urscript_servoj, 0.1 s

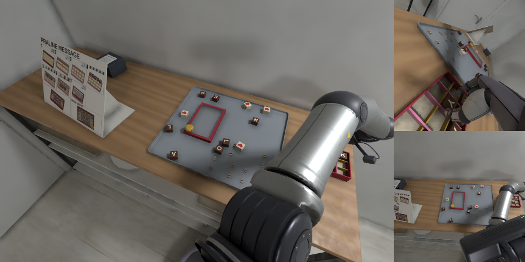R joints 148 79 -98 56 -109 91 30, 49 -621 841, 4 1 -100, 94 34 4, 22, tips 12 13 105, 13 59 106, 6 37 57, -8 35 50. Torso joints 759. Base. Head -46 52. Camera 102 -58 1426, 43 -44 -78, -72 -70 0
servoj([2.5776, 1.3832, -1.7031, 0.9708, -1.8964, 1.5844, 0.5254])
rq_move(184)
set_thumb([0.012, 0.013, 0.105])
set_index([0.013, 0.059, 0.106])
set_middle([0.006, 0.037, 0.057])
set_ring([-0.008, 0.035, 0.050])
set_torso([0.759])
set_base([0.000, 0.000, 0.0000])
set_head([-0.8007, 0.9003])

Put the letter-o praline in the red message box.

servoj([2.5605, 1.3042, -1.7171, 1.0543, -1.8850, 1.6097, 0.5154])
rq_move(163)
set_thumb([0.012, 0.010, 0.105])
set_index([0.013, 0.068, 0.106])
set_middle([0.006, 0.036, 0.061])
set_ring([-0.008, 0.034, 0.054])
